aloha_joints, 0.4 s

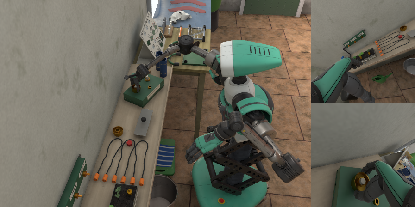R joints 116 52 -112 90 64 -91 107, 589 -365 87, -2 -1 -100, 36 -93 1, 52, tips 18 11 124, 23 79 125, 6 78 125, -10 43 56, -22 42 51. L joints 111 103 -53 117 100 -97 17, 351 429 335, 0 0 -100, -100 1 0, 96, tips 15 12 123, 21 -106 124, 4 -106 125, -13 -107 122, -28 -104 102. Torso joints 199. Base. Camera 607 1194 1316, -7 -75 -66, -99 11 -2
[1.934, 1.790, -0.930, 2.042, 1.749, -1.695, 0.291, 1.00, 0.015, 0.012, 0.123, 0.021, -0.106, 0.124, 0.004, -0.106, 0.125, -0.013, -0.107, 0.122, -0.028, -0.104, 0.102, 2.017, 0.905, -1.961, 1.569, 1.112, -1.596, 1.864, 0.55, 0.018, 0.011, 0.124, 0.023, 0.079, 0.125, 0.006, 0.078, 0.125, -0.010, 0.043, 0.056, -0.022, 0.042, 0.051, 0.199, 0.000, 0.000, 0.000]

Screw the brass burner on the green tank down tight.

[1.936, 1.787, -0.926, 2.041, 1.749, -1.699, 0.293, 1.00, 0.015, 0.012, 0.123, 0.021, -0.106, 0.124, 0.004, -0.106, 0.125, -0.013, -0.107, 0.122, -0.028, -0.104, 0.102, 2.004, 0.829, -1.968, 1.471, 1.175, -1.679, 2.001, 0.39, 0.017, 0.043, 0.117, 0.022, 0.062, 0.122, 0.006, 0.062, 0.120, -0.010, 0.043, 0.056, -0.022, 0.042, 0.050, 0.198, 0.000, 0.000, 0.000]
